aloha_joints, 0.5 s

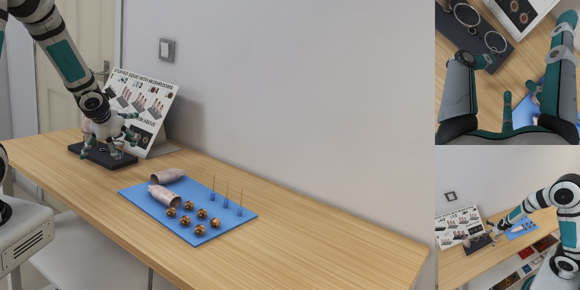R joints -2 10 130 46 -1 73, 616 18 933, 66 1 -75, -34 -89 -31, 77, tips 0 -47 146, 106 -34 135, 27 38 146, -27 38 147, -113 -37 129. Torso joints 595. Base. Camera -403 -588 1372, 91 24 -34, 30 -95 11
[-0.035, 0.166, 2.264, 0.797, -0.013, 1.277, 0.49, 0.000, -0.047, 0.146, 0.106, -0.034, 0.135, 0.027, 0.038, 0.146, -0.027, 0.038, 0.147, -0.113, -0.037, 0.129, 0.595, 0.000, 0.000, 0.000]

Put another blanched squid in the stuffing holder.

[0.245, 0.279, 2.029, 0.402, 0.488, 1.508, 0.49, 0.000, -0.047, 0.146, 0.110, -0.035, 0.131, 0.028, 0.038, 0.146, -0.027, 0.038, 0.146, -0.112, -0.037, 0.129, 0.595, 0.000, 0.000, 0.000]
